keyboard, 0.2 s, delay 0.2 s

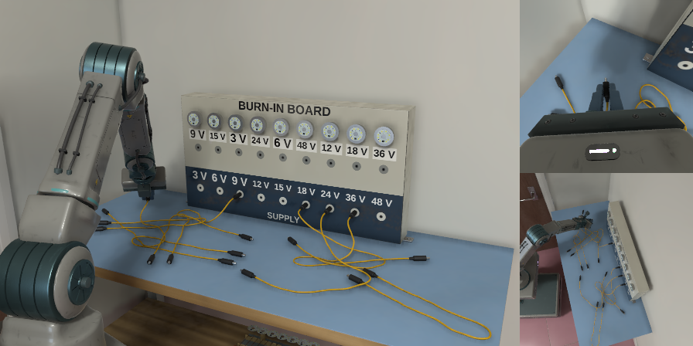R -321 480 1385, -10 71 69, 99 0 14, 11. Base. Camera 545, -1 29 96, 100 2 0

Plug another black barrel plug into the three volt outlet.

> d25 r3 s3 k1 e9 x11
